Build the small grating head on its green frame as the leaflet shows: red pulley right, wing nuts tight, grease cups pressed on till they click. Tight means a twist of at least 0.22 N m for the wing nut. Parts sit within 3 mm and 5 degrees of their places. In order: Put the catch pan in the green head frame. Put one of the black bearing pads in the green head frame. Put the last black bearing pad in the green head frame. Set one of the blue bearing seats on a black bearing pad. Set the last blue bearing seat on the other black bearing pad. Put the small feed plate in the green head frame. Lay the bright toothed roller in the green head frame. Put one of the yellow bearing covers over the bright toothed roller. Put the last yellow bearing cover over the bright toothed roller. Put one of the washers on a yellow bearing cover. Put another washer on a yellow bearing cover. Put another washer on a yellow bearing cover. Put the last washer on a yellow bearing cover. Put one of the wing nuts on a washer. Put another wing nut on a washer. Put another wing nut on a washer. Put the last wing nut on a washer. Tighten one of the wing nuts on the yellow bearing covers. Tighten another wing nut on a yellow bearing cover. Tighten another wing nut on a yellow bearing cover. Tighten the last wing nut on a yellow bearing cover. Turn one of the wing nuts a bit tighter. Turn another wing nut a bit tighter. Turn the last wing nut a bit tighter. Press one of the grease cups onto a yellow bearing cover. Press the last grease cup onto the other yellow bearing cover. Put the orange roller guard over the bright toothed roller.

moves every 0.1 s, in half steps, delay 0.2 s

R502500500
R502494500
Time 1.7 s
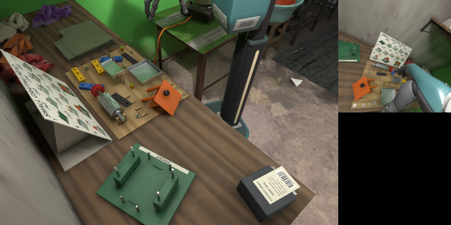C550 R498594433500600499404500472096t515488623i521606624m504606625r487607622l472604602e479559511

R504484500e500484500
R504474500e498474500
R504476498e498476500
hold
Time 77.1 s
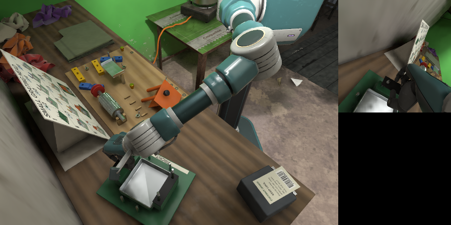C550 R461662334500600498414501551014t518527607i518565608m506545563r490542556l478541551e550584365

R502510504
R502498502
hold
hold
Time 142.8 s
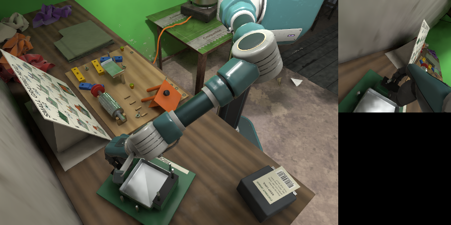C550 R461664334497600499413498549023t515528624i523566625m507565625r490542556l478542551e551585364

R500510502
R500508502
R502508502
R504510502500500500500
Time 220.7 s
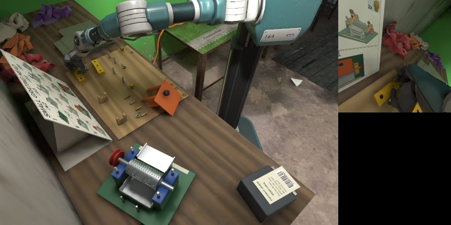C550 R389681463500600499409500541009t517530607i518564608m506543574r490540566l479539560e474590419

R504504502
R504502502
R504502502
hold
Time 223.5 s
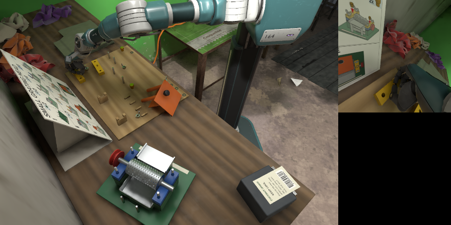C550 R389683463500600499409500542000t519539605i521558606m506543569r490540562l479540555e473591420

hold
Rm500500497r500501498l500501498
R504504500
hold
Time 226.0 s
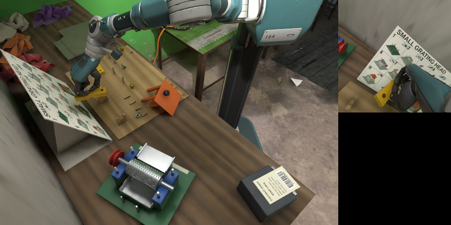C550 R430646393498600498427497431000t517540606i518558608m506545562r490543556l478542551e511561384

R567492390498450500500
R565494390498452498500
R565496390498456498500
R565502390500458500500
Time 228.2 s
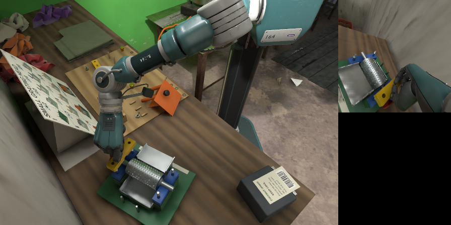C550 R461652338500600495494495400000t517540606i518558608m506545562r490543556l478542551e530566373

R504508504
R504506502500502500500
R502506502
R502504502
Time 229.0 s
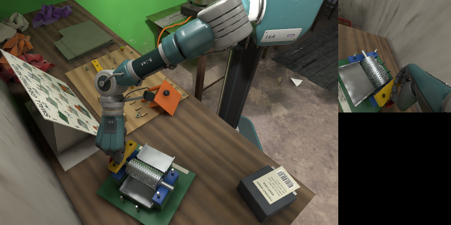C550 R462655339500600497492497400000t517540606i518558608m506545562r490543556l478542551e531567372

R502508502
R502508504
R502508502
R502508502
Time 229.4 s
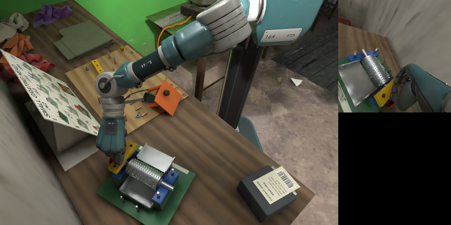C550 R462657339500600497492497400000t517540606i518558608m506545562r490543556l478542551e530568372

R502508502
R502510504
R502510504
R502508502
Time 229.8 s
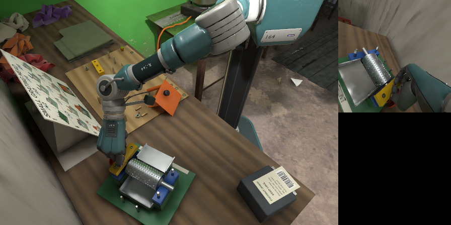C550 R462660339500600497492497400000t517540606i518558608m506545562r490543556l478542551e530570371

R502506502
R502506502
R502506502
R502506502
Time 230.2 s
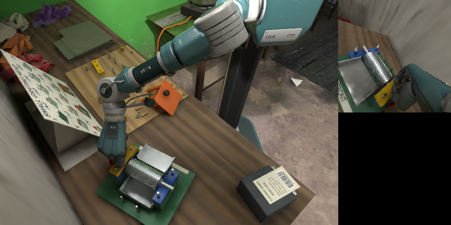C550 R462662339500600497492497400000t517540606i518558608m506545562r490543556l478542551e529571371

R502504502
R502502502
R502500502
R502502502
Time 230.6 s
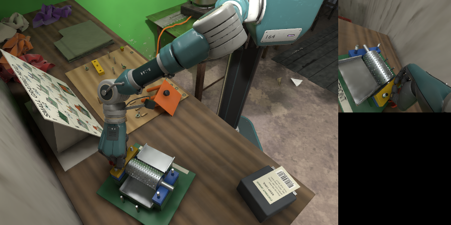C550 R462663339500600497492497400000t517540606i518558608m506545562r490543556l478542551e529572371

hold
hold
R502498502
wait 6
Rt503515491i504483487
Rt502511494i503487491
Rt501503499i501496498
Rt500499500i500501500
Rt500498500i500502500
Rt500497500i500502500
Rt500497500i500503500
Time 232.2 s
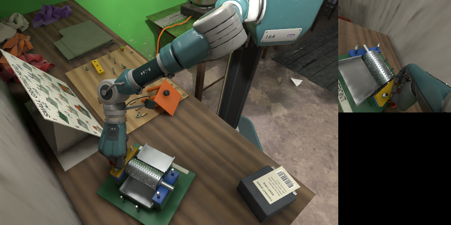C550 R462663339500600497492497400000t517539606i518558608m506545562r490543556l478542551e528572371

Rt500493500i499505500m500499502r500499502l500499501
Ri499504500m500499507r500498504l500498503
Rm500498508r500497505l501497504
Rm500499507r500498506l501499505
R502496502m500500505r500500504
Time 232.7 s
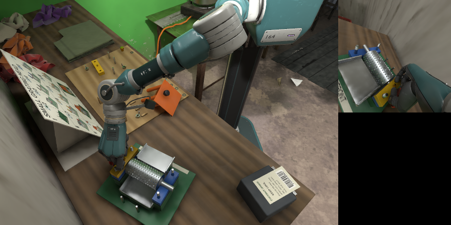C550 R462663339500600497492497400007t517532606i518564608m506544567r490542558l478540553e529572371

R502492502t500499500m500500502r500500504l500500503
R502486502m500500502l500499502
R502472502m500500502r500500502l500500502
R502462502r500500502l500500502
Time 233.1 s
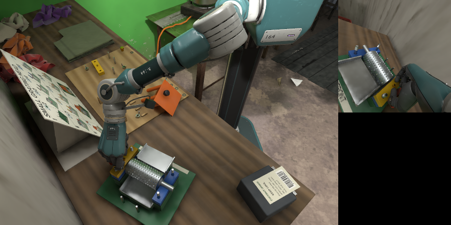C550 R462663339500600497492497400008t517531606i518564608m506543572r490540564l479539558e529572371

R504472504m500501501
R502490504
hold
hold
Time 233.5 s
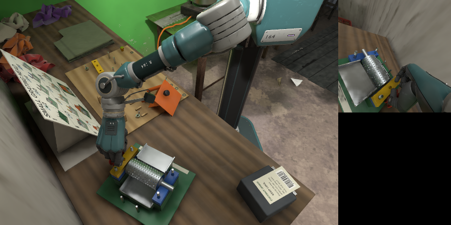C550 R462657339500600497492497400009t517530606i518564608m506543574r490540566l478539560e530568372

R495480526500508500500
R483462552500518500500
R472464585500528500500
R463482611502536500500
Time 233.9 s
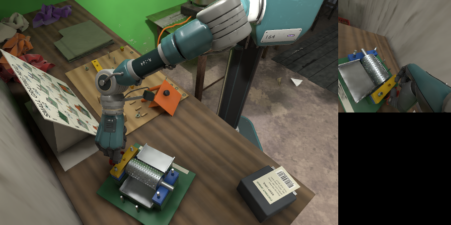C550 R460655342500600497487497401009t517530606i518564608m506544574r490540566l478539560e530567372

R457496621502542500500
R457502623500544500500
R457504623500548502500
R457506623502552502500
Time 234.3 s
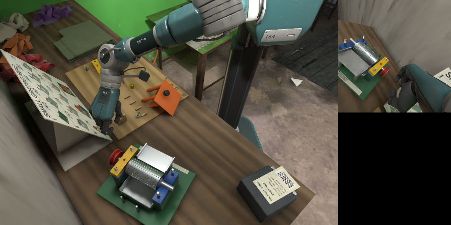C550 R452652365500600497461498408009t517530606i518564608m506544574r490540566l478539560e527562375

R459508621502554500500
R459512621502554500500
R457512621502556500500
R457512621502556500500
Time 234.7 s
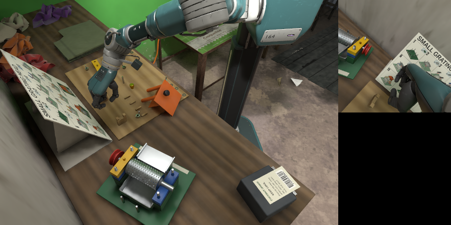C550 R442653391499600498429498430009t517530606i518564608m506544574r490540566l478539560e519562379

R457514623500556500500
R457514623500558502500
R457514621502556502500
R457514619502554500500
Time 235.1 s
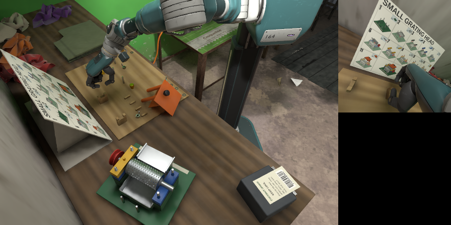C550 R432657417499600499406499465009t517530606i518564608m506544574r490540566l478539560e508565384

R457518621502554500500
R457518621502552500500
R457520619500548500500
R457524619500546500500
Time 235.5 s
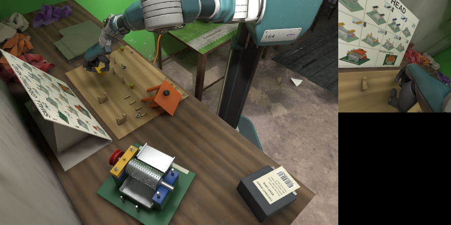C550 R423661443499600500400499505009t517530606i518564608m506544574r490540566l478539560e496569392

R457530617502542500500
R461536609502538502500
R474544579500528502500
R487548542500518500500
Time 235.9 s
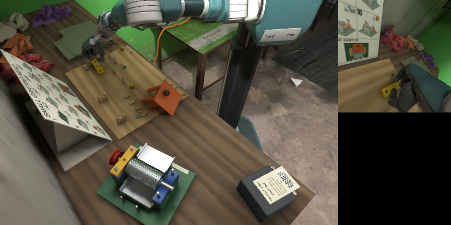C550 R413667468500600500407500538009t517530606i518564608m506544574r490540566l478539560e483575406

R494530514
R500510502502502502500
hold
hold
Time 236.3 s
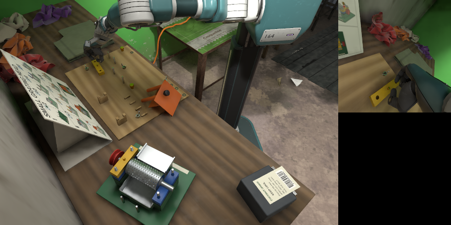C550 R410675477500600500412500548009t517530606i518564608m506544574r490540566l478539560e477580416

hold
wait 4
R504502500
R504506500
R504510500
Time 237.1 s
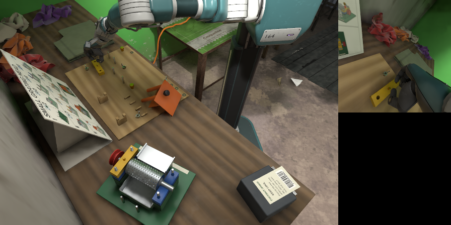C550 R410675477499600501412499548009t517530606i518564608m506544574r490540566l478539560e477580415

R504512500
R504512500
R504510502498500500500
R502510502
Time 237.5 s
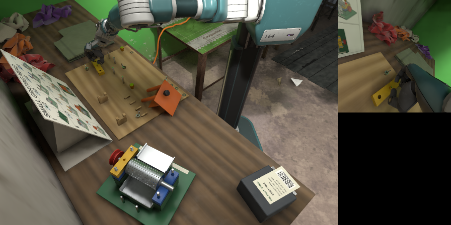C550 R410677477500600501412499548009t517530606i518564608m506544574r490540566l478539560e476581416

R502510500
R504510500
R504512500
R502512500
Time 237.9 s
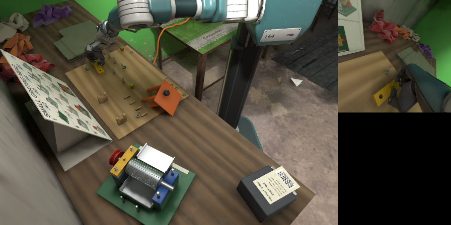C550 R410680477500600500412500548009t517530606i518564608m506544574r490540566l478539560e476582417

R502508502
R504504502
R504504500
hold
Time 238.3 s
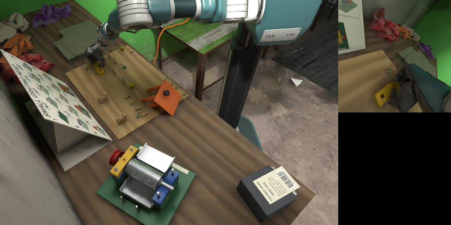C550 R410682477500600500412500548009t517530606i518564608m506544574r490540566l478539560e475583418

R502502500
R502502500
hold
hold
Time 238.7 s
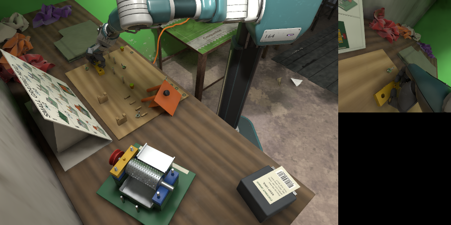C550 R410683477500600500412500548009t517530606i518564608m506544574r490540566l478539560e475584418

Rt500505500i500495500
hold
hold
Ri500502500
hold
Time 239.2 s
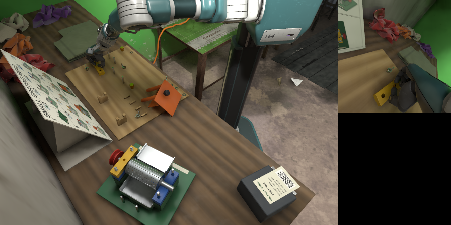C550 R410683477500600500412500548003t517534606i518560608m506544574r490540566l478539560e475584418

Rt500501500
Rt500502500
R504502500
Rt500500499i500498499
R502504502t501507495i501491496m500500498r500500498l501500498
R502502502t502513492i503485493m500500497r500500497
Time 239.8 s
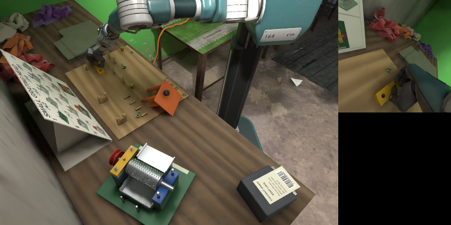C550 R410683477499600500412500548002t517536606i518562607m506544574r490540566l478539560e475584418

Rt502516491i503485492m500500497l501500497
Rm500500497r500500497l501500497
Rt501515491i501487492m500500497r500500497
Rt502515491i502486492m500500497r500500497l500500498
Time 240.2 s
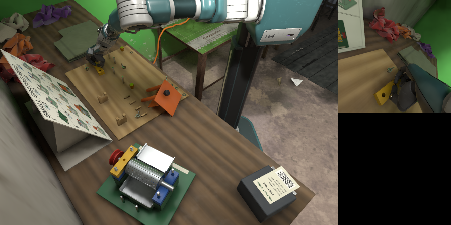C550 R410683477500600500412500548000t518539605i520558606m506544571r490540564l479539557e475584418

Rm500500497r500500497l500500498
Rm500500497l500500498
R504498500m500500497r500501497l500501498
R504490500
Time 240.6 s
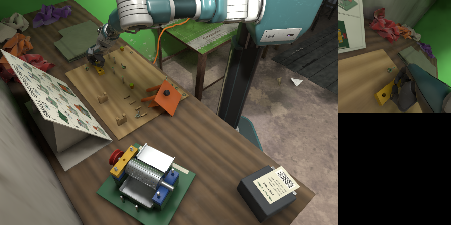C550 R410683477500600500412500548000t517539605i519558606m506544567r490540560l479539555e475584418

R502478500t503516490i503484491m500500497l500501498
R502466500500498500500m500501498r499501498
R508448492500492500500
R517422476500484500500t502517489i503484489m500501499l500501499
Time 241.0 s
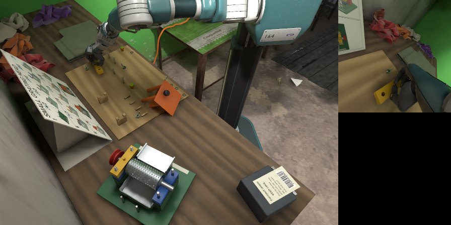C550 R410680477500600500412500548000t518539606i519557607m506544564r490541558l479540552e475583417

R531408451500476500500
R544416423500470500500r500502499
R554434403500466500500
R559450392500462500500
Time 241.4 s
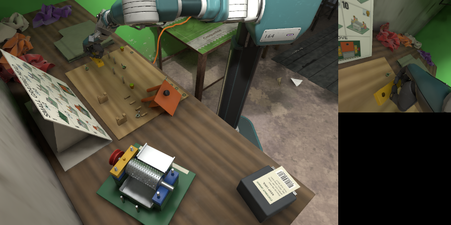C550 R414664469499600500407499536000t518539606i519557608m506545563r490542556l478541551e481576409

R561462388500460500500
R563470386500458500500
R563476384498456500500
R565480384498454500500
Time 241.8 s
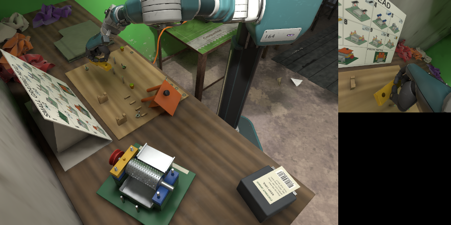C550 R427654446499600500400499508000t518539606i519557608m506545563r490543556l478541551e495567394

R565482384498452500500
R563484384498452500500
R563486384500452498500
R565488384500450498500
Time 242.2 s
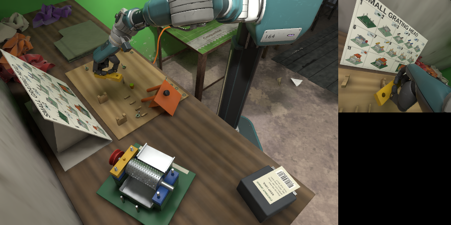C550 R440649421498600499403498474000t518539606i519557608m506545563r490543556l478541551e513561383

R565488382498450500500
R565488384498452500500
R563488384498452500500
R563490386498452500500
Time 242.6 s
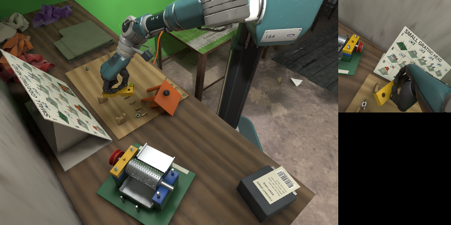C550 R454647395498600499419498442000t518539606i519557608m506545563r490543556l478541551e530558376

R563492386498452500500
R565492384498454500500
R565492384498456500500
R563494386498458498500
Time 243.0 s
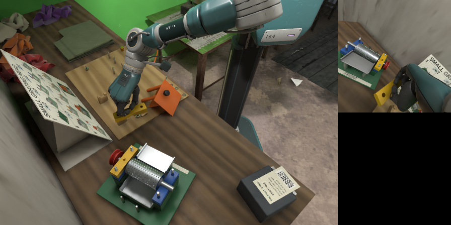C550 R467645370498600498444497417000t518539606i519557608m506545563r490543556l478541551e545557374

R563496386498460498500e532506497
R563500384498462500500e528508497
R565504386498464500500e512496502
R563508388498468500500e502502498
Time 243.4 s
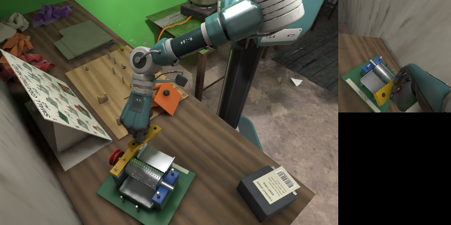C550 R481644344500600497473497404000t518539606i519557608m506545563r490543556l478541551e555558373

R554516403498474500500e500518490
R538536435498482500500
R521536467498490500500
R508520492
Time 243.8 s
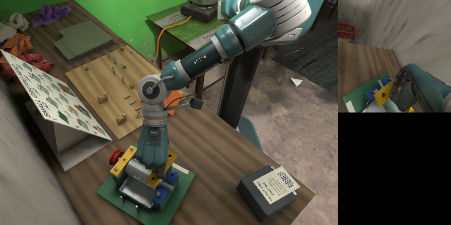C550 R493648322500600497494497400000t517539606i519557608m506545563r490543556l478541551e558559372

hold
hold
hold
hold
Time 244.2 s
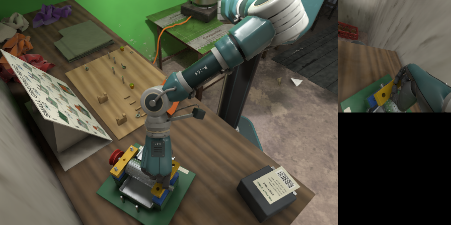C550 R495652319500600496497496400000t517539606i519557608m506545563r490543556l478541551e557563370

R500498502
hold
R500496504
Rt503517490i503483488
hold
R502498502
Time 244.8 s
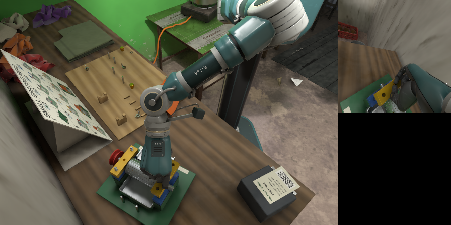C550 R494652319500600496497496400000t517539606i519557608m506545563r490543556l478541551e557563370

hold
R502502502500498500500
R502506502
R502508502500498500500
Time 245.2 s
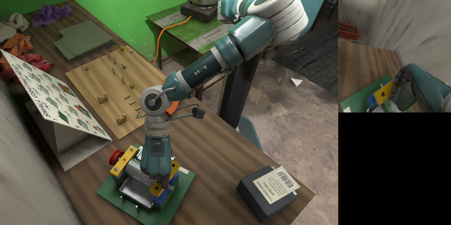C550 R494652319500600496497496400000t518539606i519557608m506545563r490543556l478541551e557563370

R502508502
R502506504
R502504504
R502504504
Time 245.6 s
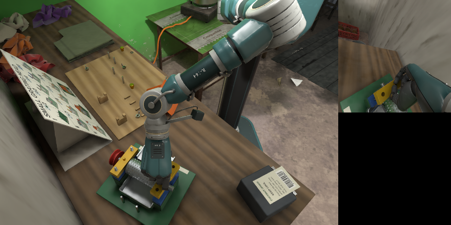C550 R494654319501600496498496400000t518539606i519557608m506545563r490543556l478541551e556564370

R502504502
R500506502
R502506502
R502508502
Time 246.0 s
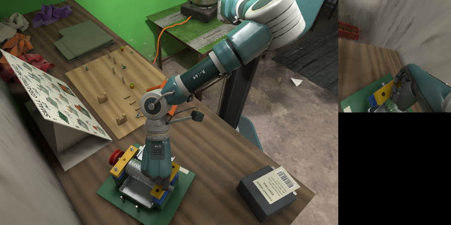C550 R494655319501600496498496400000t518539606i519557608m506545563r490543556l478541551e556565369

R502510504
R502514504
R502498502
R502496504
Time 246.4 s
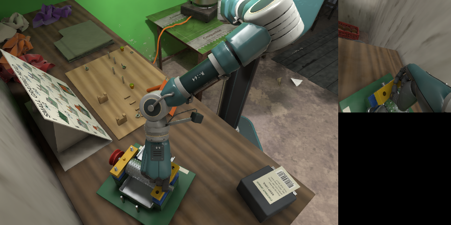C550 R494656319501600496498496400000t518540606i519558608m506545563r490543556l478541551e556566369

hold
hold
hold
hold
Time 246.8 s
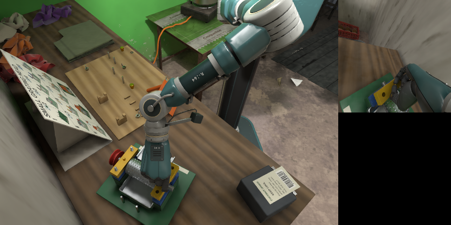C550 R494657319501600497498497400000t518539606i519557608m506545563r490543556l478541551e556566369

R502494504
R502492504
hold
hold
hold
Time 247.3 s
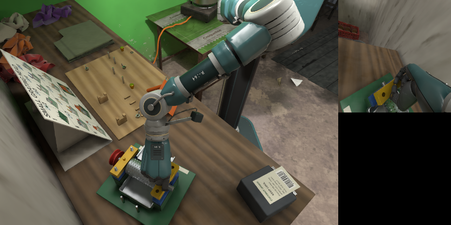C550 R494656319501600496498496400000t518539606i519557608m506545563r490543556l478541551e556565369

R502500504
R504502504
R504506504
R502508504
R502510504
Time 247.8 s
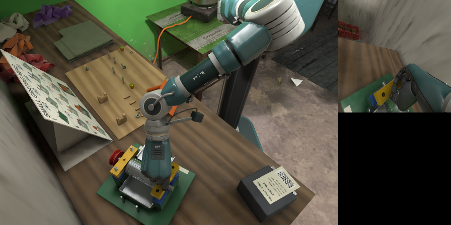C550 R494656319500600496498496400000t518539607i519557608m506545563r490543556l478541551e556566369

R502510502i503483486
R502508502
R502508504
R504510504
